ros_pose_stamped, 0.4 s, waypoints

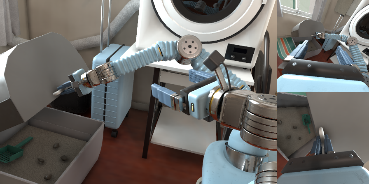R 816 -145 529, 85 -5 -53, 53 -3 85, 14. L 351 204 809, 70 -70 -16, -67 -72 19, 94. Camera 326 754 1054, 17 -87 -45, -97 -24 10
right_pose: {position: {x: 0.8162, y: -0.1445, z: 0.5292}, orientation: {x: 0.635, y: 0.601, z: 0.334, w: 0.353}}
right_gripper: {position: 0.0140}
left_pose: {position: {x: 0.3514, y: 0.2037, z: 0.8088}, orientation: {x: 0.730, y: -0.223, z: 0.571, w: 0.304}}
left_gripper: {position: 0.0940}

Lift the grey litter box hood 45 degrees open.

right_pose: {position: {x: 0.8730, y: -0.1462, z: 0.5930}, orientation: {x: 0.625, y: 0.595, z: 0.348, w: 0.365}}
right_gripper: {position: 0.0000}
left_pose: {position: {x: 0.3515, y: 0.2037, z: 0.8087}, orientation: {x: 0.729, y: -0.223, z: 0.571, w: 0.304}}
